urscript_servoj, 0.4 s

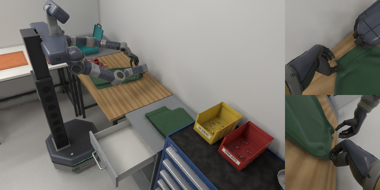R joints 16 66 -66 30 106 -52 -100, 712 -91 835, 41 12 -90, 11 98 18, 0, tips 15 49 120, 22 59 126, 5 49 122, -13 50 122, -28 52 109. L joints 6 74 -78 42 49 -56 37, 714 50 866, -1 2 -100, -100 10 1, 30, tips 15 -24 125, 21 -70 125, 4 -70 125, -12 -70 122, -28 -72 110. Torso joints 555. Base. Camera -215 -1338 1857, 47 61 -63, 83 -56 8
servoj([0.2838, 1.1582, -1.1506, 0.5251, 1.8577, -0.9080, -1.7390]) # right
rq_move(255) # right
set_thumb([0.015, 0.049, 0.120]) # right
set_index([0.022, 0.059, 0.126]) # right
set_middle([0.005, 0.049, 0.122]) # right
set_ring([-0.013, 0.050, 0.122]) # right
set_little([-0.028, 0.052, 0.109]) # right
servoj([0.1023, 1.2968, -1.3612, 0.7302, 0.8479, -0.9693, 0.6397]) # left
rq_move(174) # left
set_thumb([0.015, -0.024, 0.125]) # left
set_index([0.021, -0.070, 0.125]) # left
set_middle([0.004, -0.070, 0.125]) # left
set_ring([-0.012, -0.070, 0.122]) # left
set_little([-0.028, -0.072, 0.110]) # left
set_torso([0.555])
set_base([0.000, 0.000, 0.0000])

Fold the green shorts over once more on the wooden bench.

set_thumb([0.021, 0.076, 0.103]) # right
set_index([0.019, 0.032, 0.114]) # right
set_middle([0.005, 0.046, 0.120]) # right
servoj([0.0745, 1.2893, -1.3691, 0.7201, 0.8219, -0.9783, 0.6851]) # left
rq_move(173) # left
set_base([0.000, 0.000, 0.0004])
